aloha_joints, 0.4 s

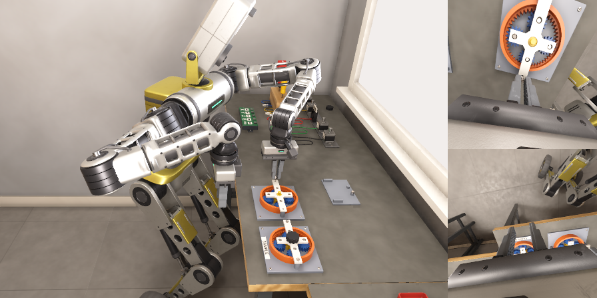R joints 121 83 -100 132 -73 103 19, 290 -310 161, 0 0 -100, -54 84 0, 30. L joints 104 16 -104 112 -81 76 34, 342 6 65, 1 0 -100, -86 -52 -1, 8. Torso joints 320. Base. Camera 618 -1016 773, -36 78 -51, 90 44 4
[1.822, 0.280, -1.820, 1.947, -1.413, 1.321, 0.589, 0.07, 2.112, 1.447, -1.741, 2.309, -1.268, 1.797, 0.326, 0.27, 0.320, 0.000, 0.000, 0.000]

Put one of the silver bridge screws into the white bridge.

[1.806, 0.278, -1.836, 1.947, -1.435, 1.308, 0.593, 0.00, 2.111, 1.446, -1.742, 2.307, -1.269, 1.797, 0.325, 0.27, 0.320, 0.000, 0.000, 0.000]
